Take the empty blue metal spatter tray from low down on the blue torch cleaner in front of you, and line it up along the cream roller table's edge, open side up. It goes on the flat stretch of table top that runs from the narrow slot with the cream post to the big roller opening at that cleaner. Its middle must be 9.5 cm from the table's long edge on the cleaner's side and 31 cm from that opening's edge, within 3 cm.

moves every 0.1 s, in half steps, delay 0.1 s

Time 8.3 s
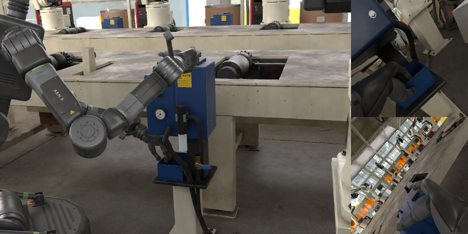C517 R499547593465496594594497535096t515488623i521606624m504606625r487607622l472604602e436587498 L479668641535591478423541549011t515467624i521441625m504441625r488445622l472444609e376602654

Lt500501500i500505500m500504500
Lt500501500i500505500m500505500
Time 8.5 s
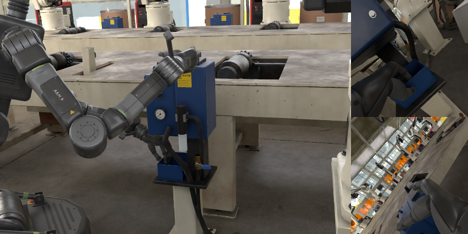C517 R499547593465496594594497535096t515488623i521606624m504606625r487607622l472604602e436587498 L479668641535591479423541549007t515466625i521443625m504444625r488448622l473447609e376602654

Lt500499500m500502500r500501500l500501500
Lt501486496i500505498m500501499r500502500l500502500
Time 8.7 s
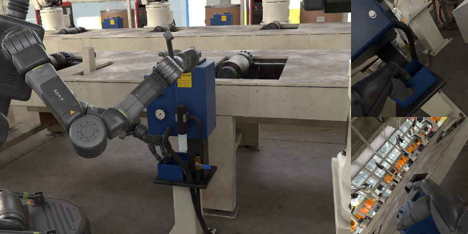C517 R499547593465496594594497535096t515488623i521606624m504606625r487607622l472604602e436587498 L479668641535591479423541549005t515466624i521446626m504447625r488449622l473447609e376602654

L497494500t502477492i499510495m500503498
L497488500t502476491i499511495m500503498
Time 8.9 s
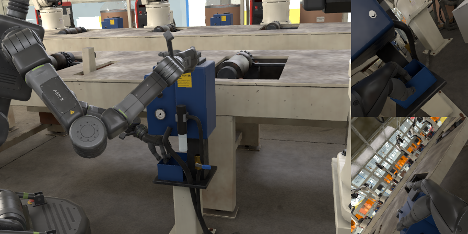C517 R499547593465496594594497535096t515488623i521606624m504606625r487607622l472604602e436587498 L479668641535591479423541549003t515465624i521447626m504448625r488449622l473448609e376602654

L496480502t502478491i499514494m500504498
L493474503t502477489i499516492m501505497
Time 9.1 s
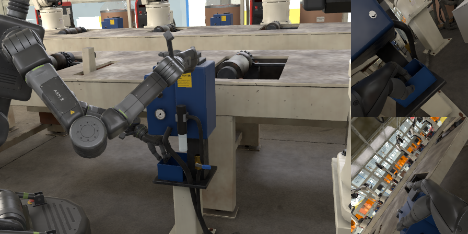C517 R499547593465496594594497535096t515488623i521606624m504606625r487607622l472604602e436587498 L478668641534591479423540549000t516461623i521446625m504448624r488450622l473449609e375603655

L488474503t503474487i498518491l501502499
L482476504t503473487m501506496r501504498
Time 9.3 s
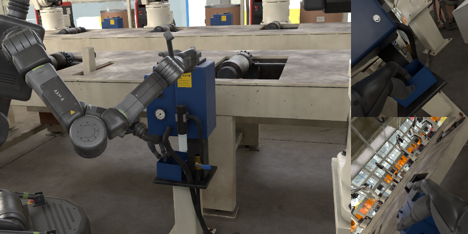C517 R499547593465496594594497535096t515488623i521606624m504606625r487607622l472604602e436587498 L478666641534592479423540549000t516461623i522446625m504448624r487450622l473448609e373603656

L486484505m500506497
L493490503t500473487i493516492m500505497
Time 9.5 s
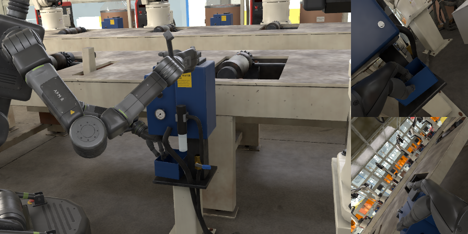C517 R499547593465496594594497535096t515488623i521606624m504606625r487607622l472604602e436587498 L476664642534592479423540549000t518461624i527448625m505449623r488450622l473448609e370604657

L497494500
hold
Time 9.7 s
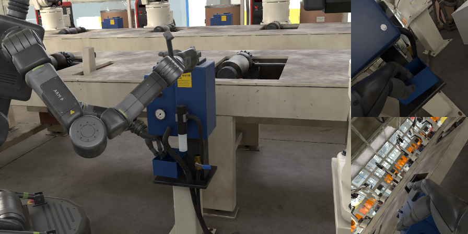C517 R499547593465496594594497535096t515488623i521606624m504606625r487607622l472604602e436587498 L476663642534592479423540549000t518461624i526448625m504449623r488451622l473448609e370604657

hold
Lt500474487i497519491l501501500
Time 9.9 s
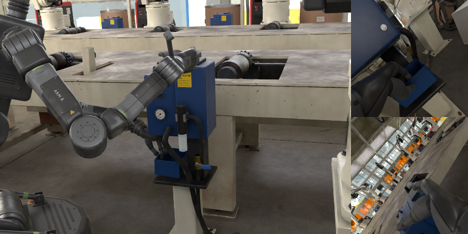C517 R499547593465496594594497535096t515488623i521606624m504606625r487607622l472604602e436587498 L476663642534592479423540549000t517460623i522446625m504449623r488452621l473449609e369604657

L496496502498498499500
L479494509498494499500
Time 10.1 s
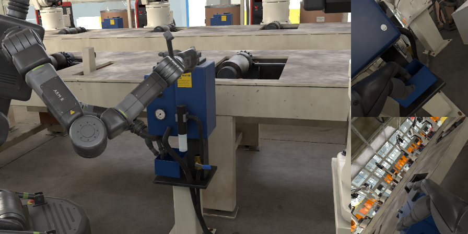C517 R499547593465496594594497535096t515488623i521606624m504606625r487607622l472604602e436587498 L476663642534592479423540549000t517460623i522446625m504449623r488452621l473449609e369604657

L455492517498490499500
L431486524498484499500
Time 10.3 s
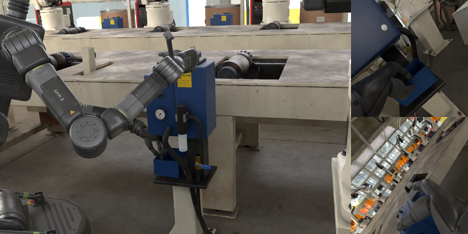C517 R499547593465496594594497535096t515488623i521606624m504606625r487607622l472604602e436587498 L473663643535592479421540547000t517460623i524447625m504449623r488451621l473449609e364606658

L413476531498478499500
L404462537498474499500t499474488l502502499
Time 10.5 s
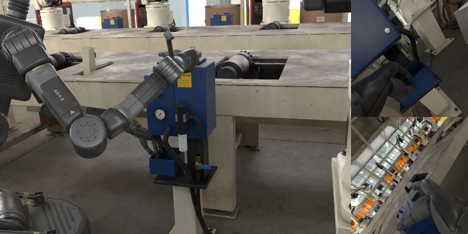C517 R499547593465496594594497535096t515488623i521606624m504606625r487607622l472604602e436587498 L466662646536592481419540542000t517460623i524447625m504449623r488451621l473449609e352608660

L403450538500472497500
L407436536500472497500
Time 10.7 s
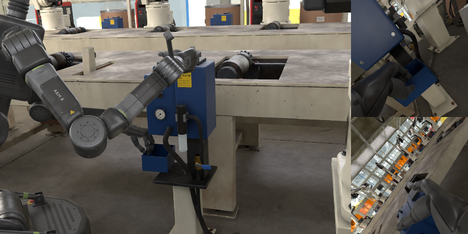C517 R499547593465496594594497535096t515488623i521606624m504606625r487607622l472604602e436587498 L458660649537592484416540536000t517461623i524447625m504449623r488451621l473449609e346609661

L412426533501472498500
L426414530500470500500
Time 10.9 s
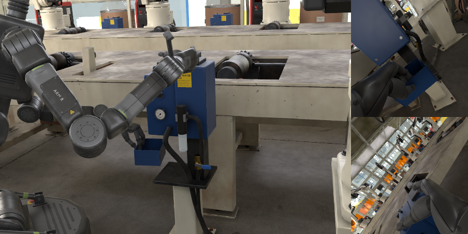C517 R499547593465496594594497535096t515488623i521606624m504606625r487607622l472604602e436587498 L448654653539591488413541527000t517461623i524447625m504449623r488451621l474449609e333609660

L436406527500468500500e435502436
L452396525501468498500e462506426
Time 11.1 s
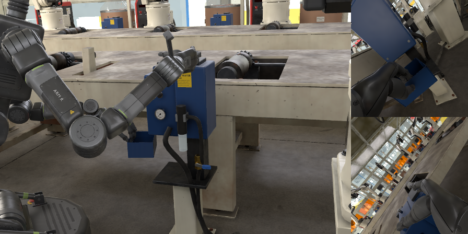C517 R499547593465496594594497535096t515488623i521606624m504606625r487607622l472604602e436587498 L439644657539592493410540516000t517461623i524447625m504449623r488451621l474449609e320609653

L468390521501470498500e486508431
L481382519501468498500e507506460
